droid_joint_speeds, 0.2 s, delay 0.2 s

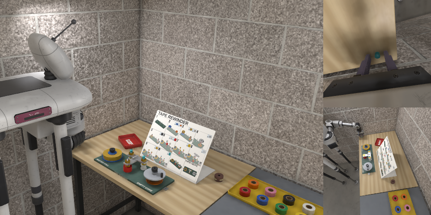R joints -110 94 102 114 98 77 85, 500 390 19, 0 12 -99, -100 0 0, 38. Torso joints 643. Base. Camera -472 -1221 996, 69 63 -36, 68 -73 3

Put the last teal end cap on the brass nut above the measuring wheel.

[0.00, -0.01, 0.01, -0.01, 0.01, -0.01, 0.01, 1.00, 0.001, 0.000, 0.000, 0.00]
